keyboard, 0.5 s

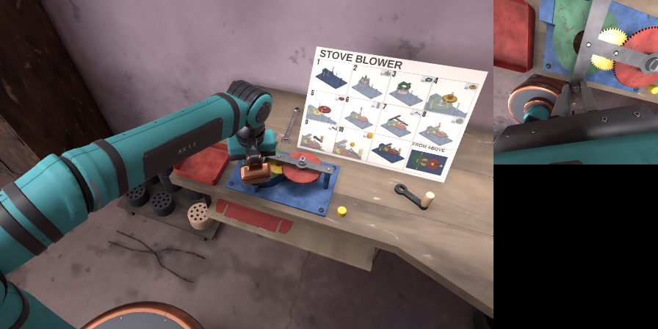R -32 680 534, 0 100 0, 99 0 11, 20. Camera 1583, -6 77 63, 100 7 0

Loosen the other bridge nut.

> w1 q5 x20
